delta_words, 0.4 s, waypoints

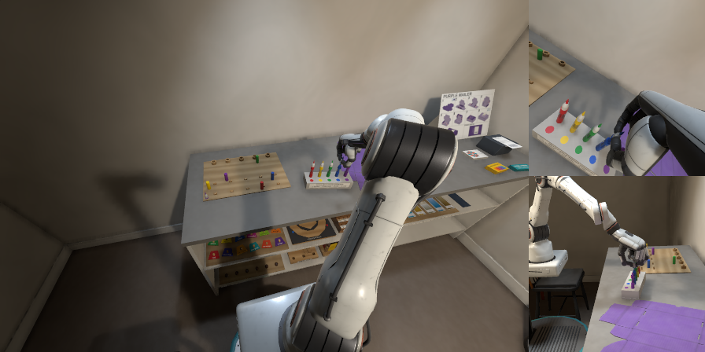R 369 585 707, -1 100 3, -6 -3 100, 1, tips 24 49 154, 26 78 157, 9 64 89, -14 60 80, -31 60 72. Base. Camera 1520, 0 69 72, 100 0 0

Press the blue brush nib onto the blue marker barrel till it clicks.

R left 2 close 1t501505498i501494497m500500500r500500500l501499500 B500500500
